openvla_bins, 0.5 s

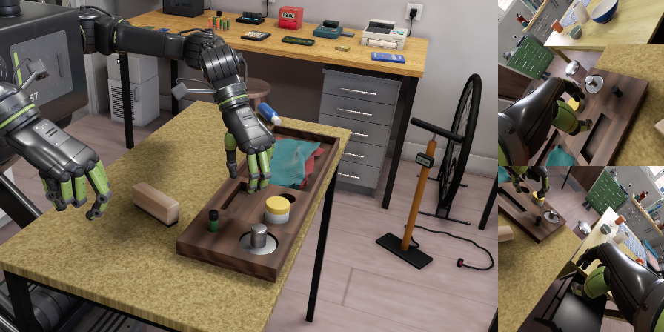R -250 58 690, -5 87 48, 98 14 -15, 35, tips 15 22 124, 24 72 125, 7 72 125, -10 40 66, -21 39 60. L -11 26 913, -5 87 49, -62 -41 67, 47, tips 15 -16 124, 23 -77 125, 7 -78 125, -10 -40 66, -22 -39 59. Base. Camera 574, 5 -87 -48

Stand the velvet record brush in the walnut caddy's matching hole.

128 128 128 128 128 128 96 128 128 128 128 128 128 128 128 128 128 128 128 128 128 128 92 124 131 126 191 163 124 128 128 128 128 128 128 128 128 128 128 128 128 128 128 128 128 128 128
